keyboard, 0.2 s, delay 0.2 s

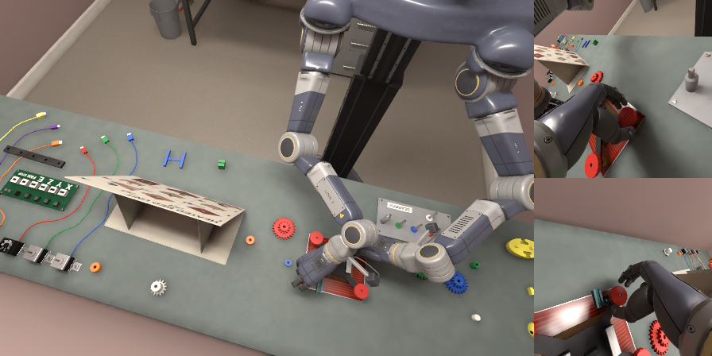R 156 871 134, 0 100 0, -86 0 -52, 46, tips 15 17 124, 24 78 125, 6 78 125, -10 40 66, -21 39 60. L 332 871 221, 1 100 0, 78 -1 -63, 45, tips 15 -17 124, 23 -77 125, 6 -78 126, -10 -40 66, -21 -39 59. Base. Camera 921, 3 88 47, 100 -3 0

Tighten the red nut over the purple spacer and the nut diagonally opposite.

R> z2
